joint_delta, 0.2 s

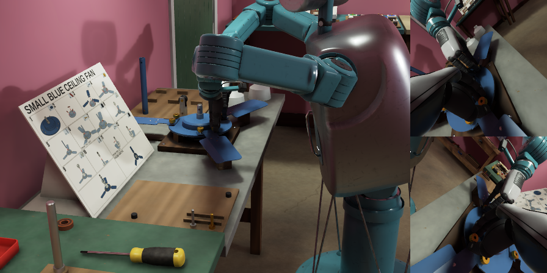R joints 132 41 -115 121 110 -38 -18, 466 -66 78, 0 -1 -100, 7 100 0, 20, tips 14 29 124, 24 63 125, 7 65 125. L joints 135 39 -118 125 95 -33 6, 466 54 76, 0 0 -100, -25 97 0, 18, tips 16 -30 124, 24 -63 125, 7 -62 124. Torso joints 96. Base. Camera 146 1512 616, 22 -91 -36, -97 -23 -2

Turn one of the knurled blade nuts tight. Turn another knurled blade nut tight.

R438484571428621392252501t500500500i500500500m500500500 L513497502560284453856502t500501500i500500500m500499500 T498 B500500500
